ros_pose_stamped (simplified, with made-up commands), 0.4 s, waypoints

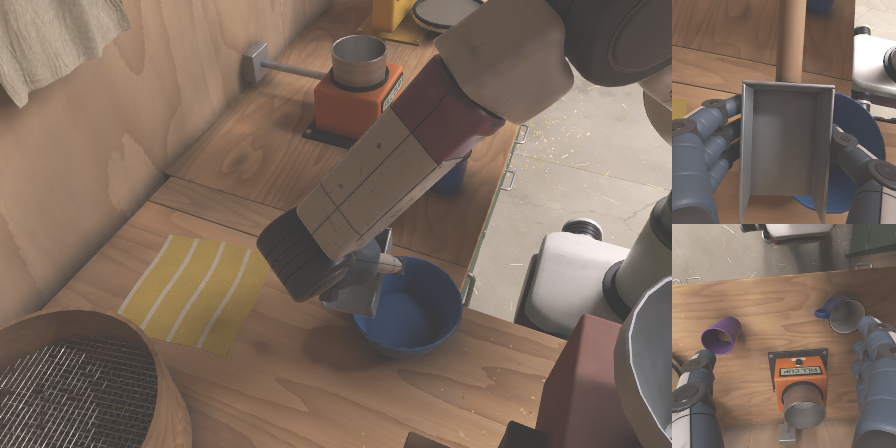R 434 -82 295, 0 0 -100, 0 100 0, 126, tips 0 -75 145, 23 74 147, 0 74 147, -23 74 147. L 512 402 129, 4 -64 -76, -99 -11 4, 66, tips 0 43 145, 23 -41 147, 0 -41 147, -23 -40 147. Camera 334 828 689, 30 -61 -73, -91 -41 -3
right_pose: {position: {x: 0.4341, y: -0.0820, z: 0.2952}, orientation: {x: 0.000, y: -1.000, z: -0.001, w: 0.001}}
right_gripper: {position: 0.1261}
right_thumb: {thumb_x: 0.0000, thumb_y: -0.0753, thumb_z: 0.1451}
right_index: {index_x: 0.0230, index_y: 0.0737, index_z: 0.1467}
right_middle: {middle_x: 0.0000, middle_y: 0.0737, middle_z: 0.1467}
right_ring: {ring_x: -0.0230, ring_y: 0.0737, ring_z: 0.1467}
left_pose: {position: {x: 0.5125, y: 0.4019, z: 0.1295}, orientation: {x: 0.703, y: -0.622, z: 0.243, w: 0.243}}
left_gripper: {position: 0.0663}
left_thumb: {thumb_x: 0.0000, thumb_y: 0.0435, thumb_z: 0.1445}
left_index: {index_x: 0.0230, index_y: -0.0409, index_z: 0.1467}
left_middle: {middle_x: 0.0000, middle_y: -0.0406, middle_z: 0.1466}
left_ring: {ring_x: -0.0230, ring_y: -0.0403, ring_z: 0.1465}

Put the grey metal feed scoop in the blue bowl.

right_pose: {position: {x: 0.4338, y: -0.0821, z: 0.2956}, orientation: {x: 0.000, y: -1.000, z: -0.001, w: 0.001}}
left_pose: {position: {x: 0.4487, y: 0.3837, z: 0.1421}, orientation: {x: 0.547, y: -0.722, z: 0.264, w: 0.331}}
left_gripper: {position: 0.0514}
left_thumb: {thumb_x: 0.0000, thumb_y: 0.0181, thumb_z: 0.1397}
left_index: {index_x: 0.0230, index_y: -0.0270, index_z: 0.1448}
left_middle: {middle_x: 0.0000, middle_y: -0.0258, middle_z: 0.1446}
left_ring: {ring_x: -0.0230, ring_y: -0.0255, ring_z: 0.1446}
